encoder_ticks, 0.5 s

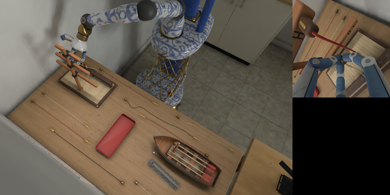R joints -1 57 -59 91 100 55 80, 637 -322 181, 65 -7 -76, -76 -7 -65, 6, tips 0 -8 144, 12 5 144, -11 4 144. Torso joints 589. Base. Camera 1043 387 1152, -42 -22 -88, -55 83 6
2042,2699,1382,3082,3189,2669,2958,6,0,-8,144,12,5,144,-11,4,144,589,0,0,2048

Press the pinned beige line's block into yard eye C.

2066,2707,1396,3046,3176,2686,2994,0,0,-5,143,-9,2,132,10,1,132,589,0,0,2048
